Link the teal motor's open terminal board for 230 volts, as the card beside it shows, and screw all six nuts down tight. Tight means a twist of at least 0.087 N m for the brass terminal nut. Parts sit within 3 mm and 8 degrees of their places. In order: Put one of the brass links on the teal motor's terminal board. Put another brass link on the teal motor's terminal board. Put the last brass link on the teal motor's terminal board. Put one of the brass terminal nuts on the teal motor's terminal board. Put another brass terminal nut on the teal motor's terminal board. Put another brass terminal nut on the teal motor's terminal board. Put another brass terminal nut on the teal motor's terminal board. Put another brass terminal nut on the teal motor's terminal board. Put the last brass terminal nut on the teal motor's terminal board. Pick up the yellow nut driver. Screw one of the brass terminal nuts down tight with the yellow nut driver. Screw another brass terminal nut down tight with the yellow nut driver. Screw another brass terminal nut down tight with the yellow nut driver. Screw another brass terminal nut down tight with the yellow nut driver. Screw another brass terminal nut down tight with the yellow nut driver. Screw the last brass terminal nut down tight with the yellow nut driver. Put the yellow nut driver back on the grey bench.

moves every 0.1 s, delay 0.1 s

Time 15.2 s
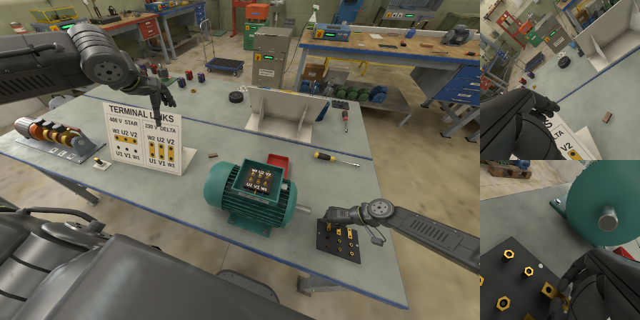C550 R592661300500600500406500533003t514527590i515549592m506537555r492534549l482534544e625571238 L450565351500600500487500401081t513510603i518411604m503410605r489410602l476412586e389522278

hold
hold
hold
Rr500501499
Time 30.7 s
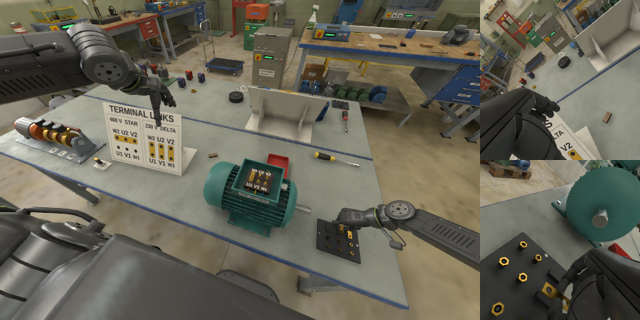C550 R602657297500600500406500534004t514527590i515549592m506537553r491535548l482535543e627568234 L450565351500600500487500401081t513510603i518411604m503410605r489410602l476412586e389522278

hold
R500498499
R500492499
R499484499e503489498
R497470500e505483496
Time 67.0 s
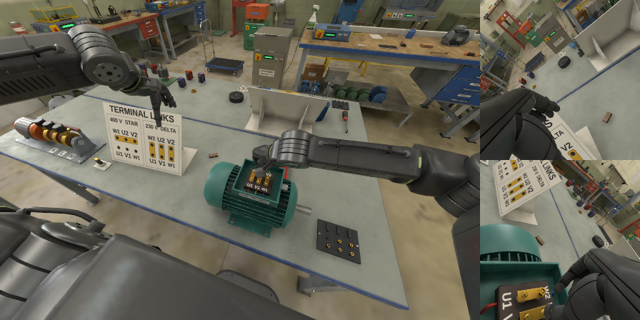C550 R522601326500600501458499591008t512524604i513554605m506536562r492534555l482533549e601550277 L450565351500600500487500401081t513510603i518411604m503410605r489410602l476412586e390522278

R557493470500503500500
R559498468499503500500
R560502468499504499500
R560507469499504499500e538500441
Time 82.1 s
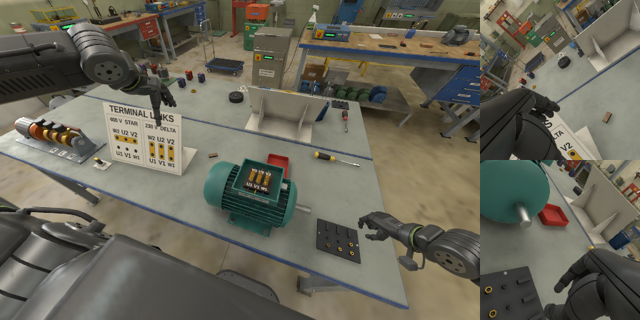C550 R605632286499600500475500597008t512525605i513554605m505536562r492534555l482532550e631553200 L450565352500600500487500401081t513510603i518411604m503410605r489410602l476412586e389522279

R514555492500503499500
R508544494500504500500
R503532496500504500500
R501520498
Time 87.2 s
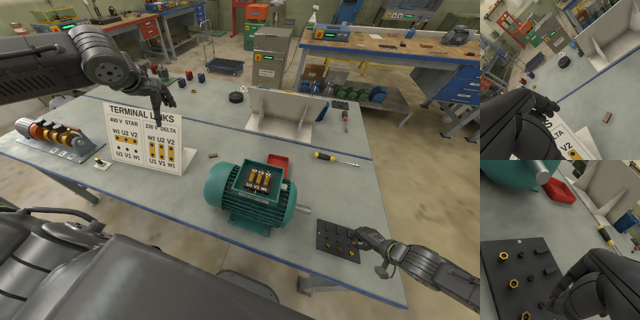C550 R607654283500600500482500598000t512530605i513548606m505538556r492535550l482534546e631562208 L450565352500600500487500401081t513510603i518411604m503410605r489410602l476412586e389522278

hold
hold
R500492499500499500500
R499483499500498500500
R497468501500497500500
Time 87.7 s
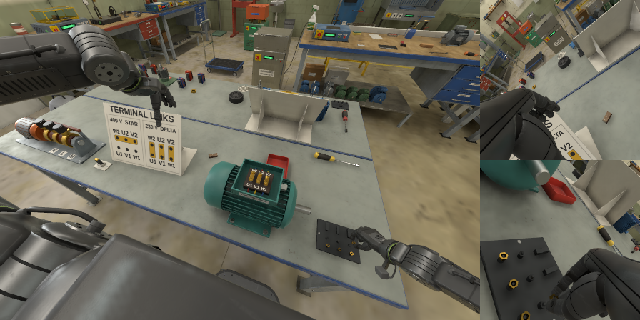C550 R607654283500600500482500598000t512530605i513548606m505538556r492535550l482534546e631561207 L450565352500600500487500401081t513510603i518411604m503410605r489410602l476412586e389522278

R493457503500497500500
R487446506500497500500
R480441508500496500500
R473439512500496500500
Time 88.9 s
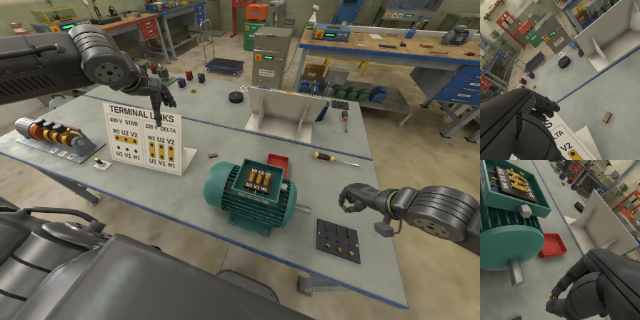C550 R581608297500600500471500596000t512530605i513548606m505538556r492535550l482534546e632551218 L450565352500600500487500401081t513510603i518411604m503410605r489410602l476412586e389522278

R441479530501496500500e484493571
R440484530501496500500
R439489530501497501500
R439496530501497501500
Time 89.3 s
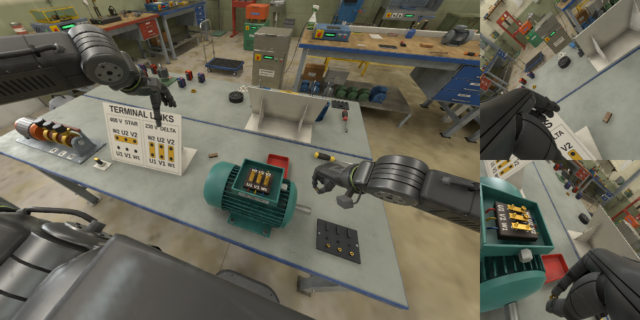C550 R559599309501600500466500594000t512530605i513548606m505538556r492535550l482534546e628549242 L450565352500600500487500401081t513510603i518411604m503410605r489410602l476412586e389522278

R440502529501496501500
R446509526501496500500e463506551
R455514522501496500500
R467515515501496501500t502509497l500501499
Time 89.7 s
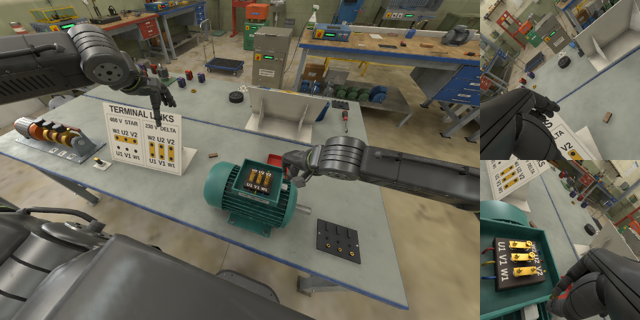C550 R539599319500600500462500593000t512530605i513548606m505538556r492535550l482534546e615551263 L450565351500600500487500401081t513510603i518411604m503410605r489410602l476412586e390522278

R479515510501496501500
R489511505
R494509502501498500500
hold
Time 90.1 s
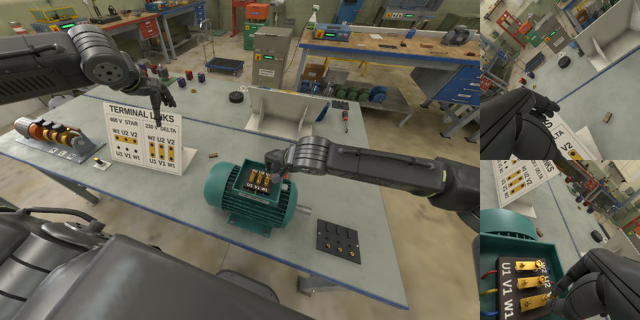C550 R529604324500600500458500591000t513530605i513548606m505538556r492535550l482534545e608554271 L450565351500600500487500401081t513510603i518411604m503410605r489410602l476412586e390522278

hold
hold
R501500499
hold
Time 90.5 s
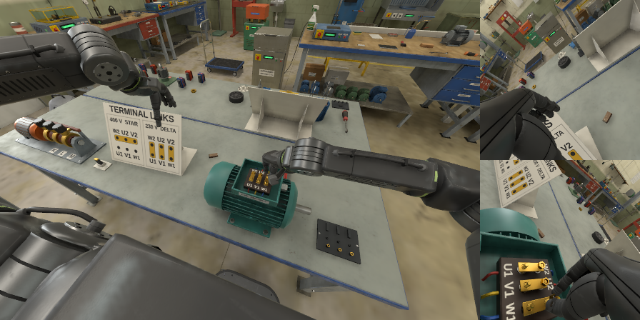C550 R528605325500600501457500590000t513530605i513548606m505538556r492535550l482534545e607554272 L450565351500600500487500401081t513510603i518411604m503410605r489410602l476412586e390522278

hold
R501502499
R501504498
R501505498
R501504498
R501503499
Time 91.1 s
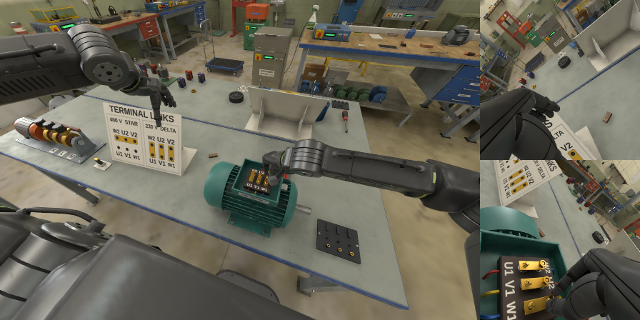C550 R528606325500600501457500590000t513530605i513548606m505538556r492535550l482534545e607555272 L450565351500600500487500401081t513510603i518411604m503410605r489410602l476412586e390522278

R501503499
hold
hold
hold
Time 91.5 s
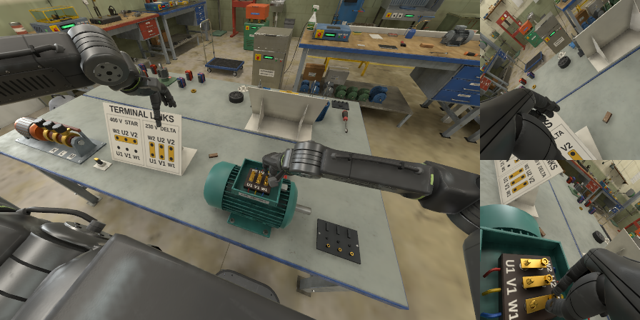C550 R529608325500600501457500590000t513530605i513548606m505538556r492535550l482534545e607556272 L450565351500600500487500401081t513510603i518411604m503410605r489410602l476412586e390522278

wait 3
R501500498
hold
hold
Rt500507498i501494498
Rt500502499i500498499
R501500499t500499500i500501500
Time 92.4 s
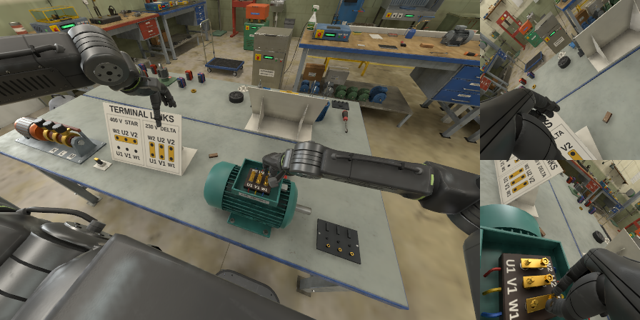C550 R529608325500600501457500590000t513530605i513549606m505538556r492535550l482534545e607556271 L450565351500600500487500401081t513510603i518411604m503410605r489410602l476412586e390522278

Rt500498500i500501500
Rt500498500i500501500
Rt500497500i500502500
Rt500495500i499506500m500500501r500500501l500500501
Rt500496500i499505500m500499503r500500502l500499502
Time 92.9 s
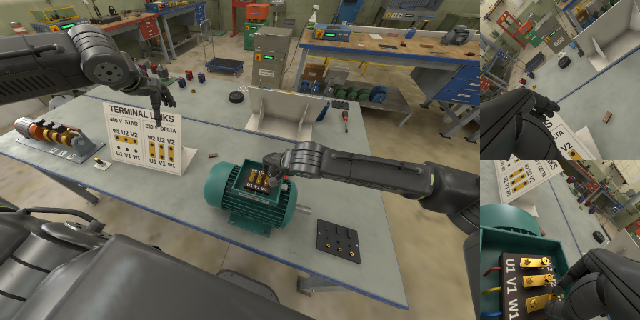C550 R529608325500600501457500590003t513528605i513550606m505538556r492535550l482534545e607556271 L450565351500600500487500401081t513510603i518411604m503410605r489410602l476412586e390522278

Rm500499504l500499503
Ri500500499m500499504r500500502
hold
Rm500500502r500500502l500500501
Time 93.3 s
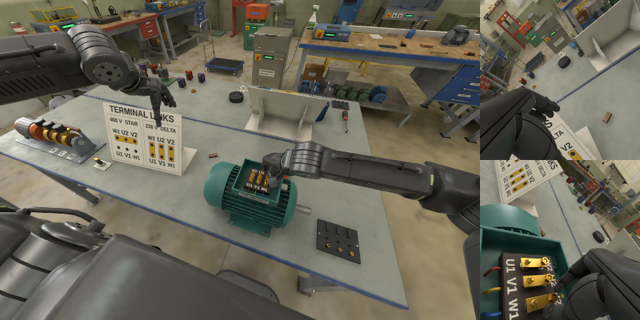C550 R529608325500600501457500590009t513524605i513554605m505536560r492535552l482533548e607556271 L450565351500600500487500401081t513510603i518411604m503410605r489410602l476412586e390522278

Rt500501500l500500501
R501497498m500500501r500500502l500500501
R501494498r500499502l501499502
R501488498
R502483497
R511481491
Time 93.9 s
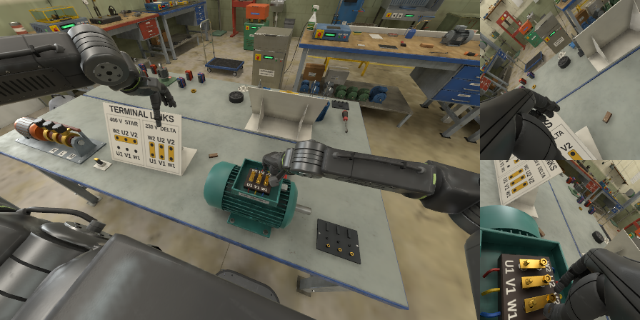C550 R529606325500600501457499590007t513525605i513554605m505536562r492534555l482533550e608555271 L450565351500600500487500401081t513510603i518411604m503410605r489410602l476412586e390522278

R523482484500501500500e519487482
R538486473500503500500e531488467
R549490465499504500500e538492454
R556496460499504500500e540496443
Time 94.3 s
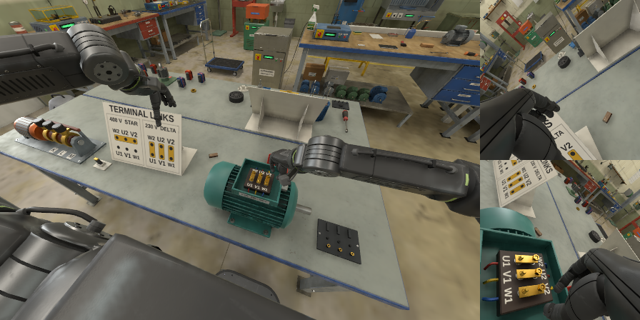C550 R535600320500600501458499591007t513525605i513554605m505536562r492534555l482532550e614551266 L450565351500600500487500401081t513510603i518411604m503410605r489410602l476412586e390522278

R557504459499504500500e538501436
R557512459499504500500e533503431
R555518460499504500500e527506428
R554525462500505500500e521505427
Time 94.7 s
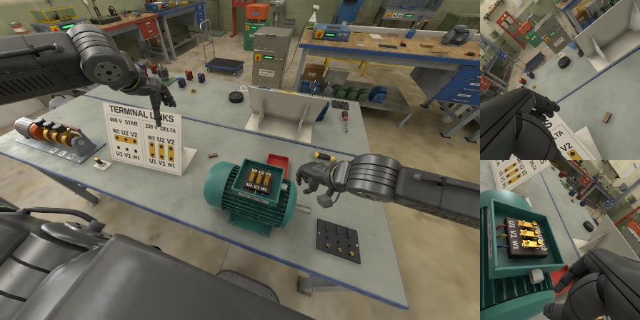C550 R553600307500600501463499593007t513525605i513554605m505536562r492534555l482532550e626551245 L450565351500600500487500401081t513510603i518411604m503410605r489410602l476412586e389522278

R551532463500505500500
R548538465500504500500
R544544467499504500500
R540550471499504499500
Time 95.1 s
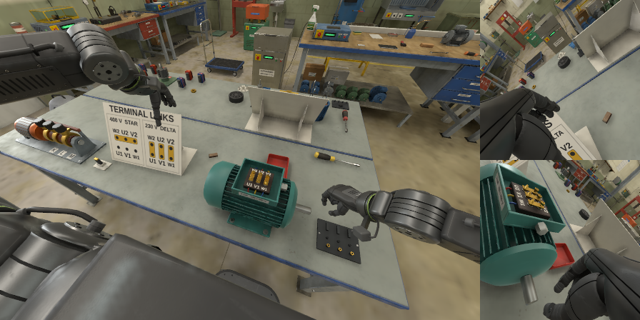C550 R571610295499600501468499595007t513525605i513554605m505536562r492534555l482532550e632553220 L450565352500600500487500401081t513510603i518411604m503410605r489410602l476412586e389522278

R534555475499505499500
R528559479500504499500
R522562483500504500500
R516561487500504500500
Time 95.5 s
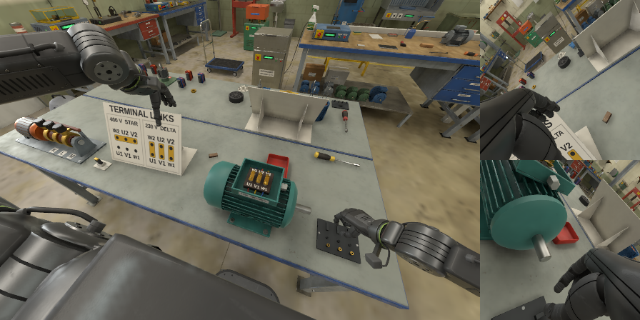C550 R584628286500600500473500596007t513525605i513554605m505536562r492534555l482532550e632556208 L450565352500600500487500401081t513510603i518411604m503410605r489410602l476412586e390522278

R511557491500504500500
R506545494500504499500
R503533496500505499500
R500522498
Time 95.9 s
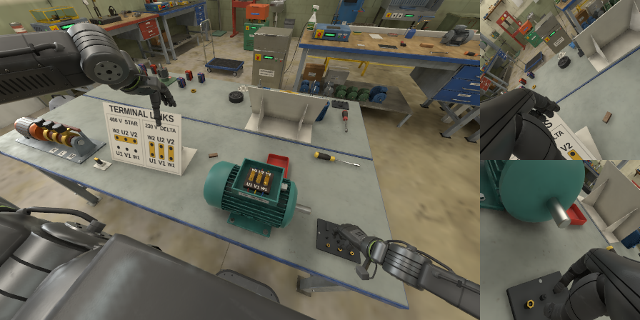C550 R588648283499600500477500597007t513525605i513554605m505536562r492534555l482532550e631562210 L450565352500600500487500401081t513510603i518411604m503410605r489410602l476412586e389522278

R500514499500503500500
R500507499500502500500
hold
hold
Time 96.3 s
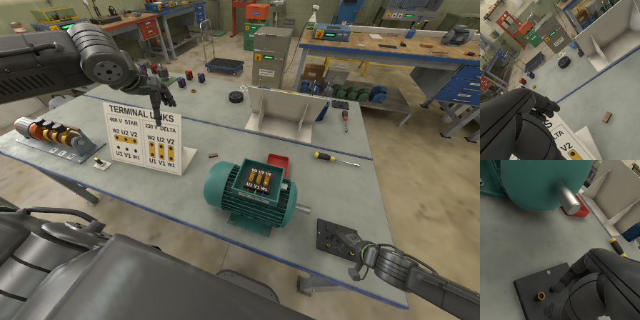C550 R589655283500600500481500598007t513525605i513554605m505536562r492534555l482532550e630566212 L450565352500600500487500401081t513510603i518411604m503410605r489410602l476412586e390522278

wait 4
R499499500
hold
hold
hold
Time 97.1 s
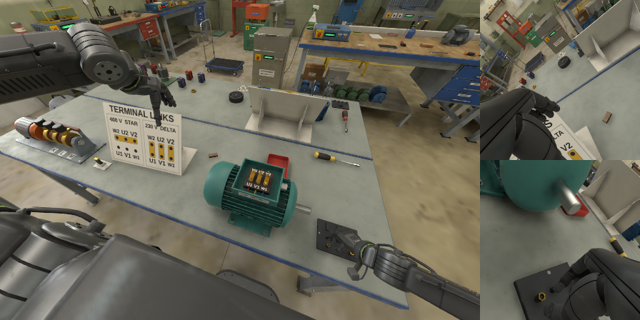C550 R588655283500600500482500598007t513525605i513554605m505536562r492534555l482532550e630566212 L450565352500600500487500401081t513510603i518411604m503410605r489410602l476412586e390522278

R496503499
R493506498
R493509498e498506507
R495511498e498506507
R497510499
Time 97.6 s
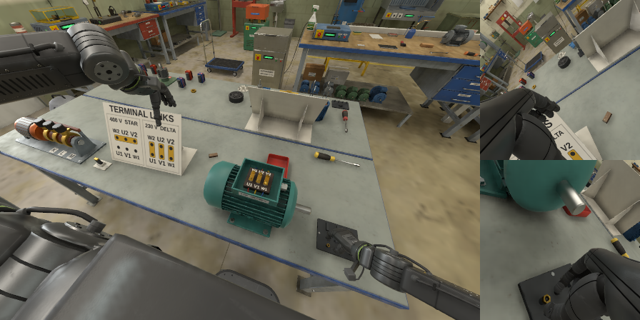C550 R587656283500600500482500598007t513525605i513554605m505536562r492534555l482532550e630568213 L450565352500600500487500401081t513510603i518411604m503410605r489410602l476412586e390522278

R499508499
R500504499
hold
hold
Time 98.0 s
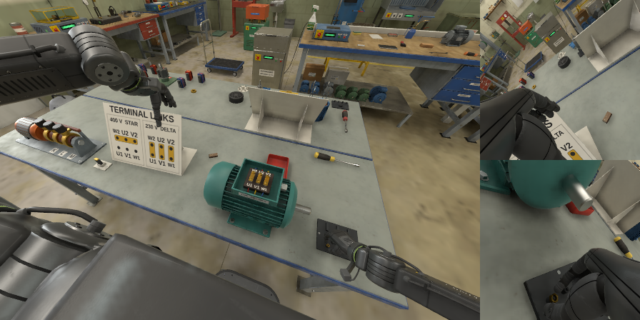C550 R586660283500600500482500598007t513525605i513554605m505536562r492534555l482532550e629570214 L450565352500600500487500401081t513510603i518411604m503410605r489410602l476412586e389522278

hold
Rt499504500i500498501
Rt499506500i500496501
Rt500506500i501495500
Rt500506500i501492500
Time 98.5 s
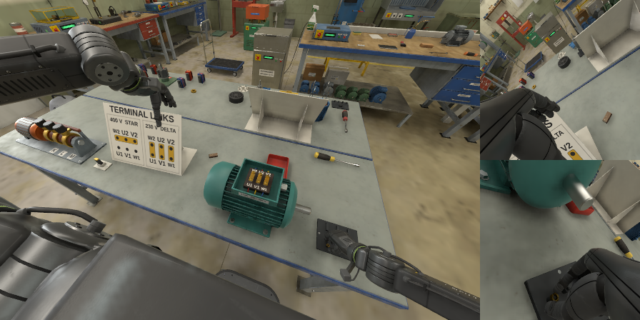C550 R586660283500600500482500598002t512529605i513552606m505536562r492534555l482532550e629570214 L450565352500600500487500401081t513510603i518411604m503410605r489410602l476412586e389522278

Ri501493500
Rt501504498i501495498
Rt501507497i501493497m500500498r500500498l500500498
Rt501508497m500500497
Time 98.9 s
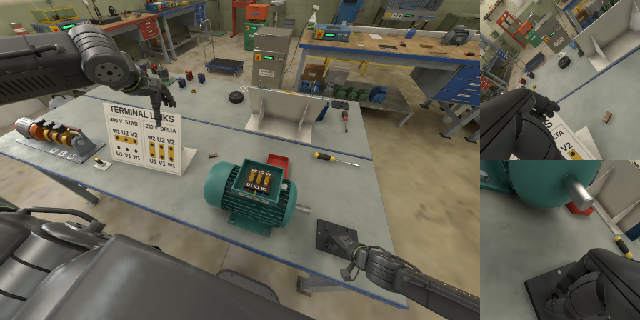C550 R586660283500600500482500598000t512530605i514549606m505536562r492534555l482532550e629570214 L450565352500600500487500401081t513510603i518411604m503410605r489410602l476412586e390522278

Rr500500497
Rt501506498m500500497l501500498
hold
Rm500500497r500500498l500501498
hold
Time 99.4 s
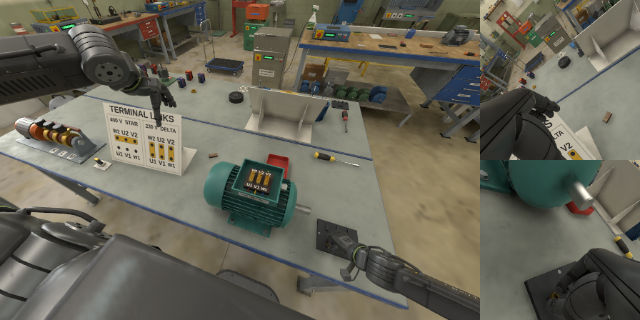C550 R586660283500600500482500598000t513531604i513549606m505536558r492534552l483532547e629570214 L450565352500600500487500401081t513510603i518411604m503410605r489410602l476412586e389522278

R500497499
R500494499m500501499r499501499l500501499
R500487499
R500482499
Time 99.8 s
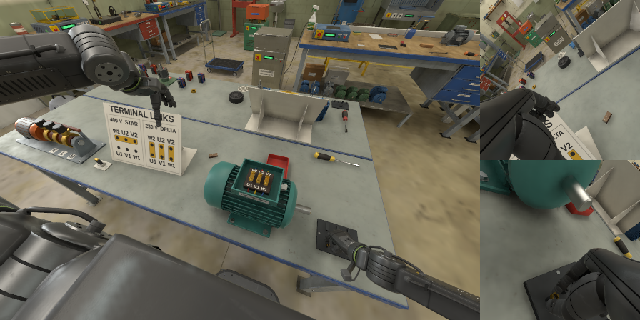C550 R586659282500600500482500598000t513530604i513549606m505537556r492534550l482534546e629569214 L450565352500600500487500401081t513510603i518411604m503410605r489410602l476412586e389522278

R500485499
R499491499
hold
hold
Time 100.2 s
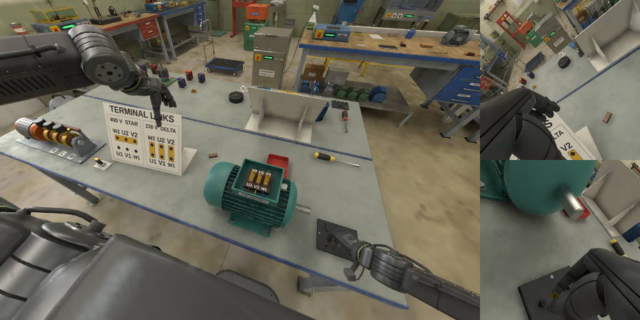C550 R586654283500600500482500598000t513530604i513549606m505538556r491534550l482534545e630567213 L450565352500600500487500401081t513510603i518411604m503410605r489410602l476412586e390522278

hold
R500493499
R499484500501499500500
R497470501501498500500
R495459502500497500500
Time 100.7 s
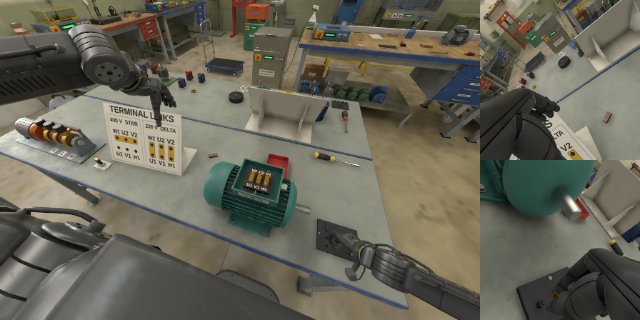C550 R586652282500600500482500598000t513530604i513549606m505538556r491534550l482534545e630566212 L450565352500600500487500401081t513510603i518411604m503410605r489410602l476412586e389522278

R490449505500497500500
R484443508500496500500
R478442511500496500500
R473443514500496500500
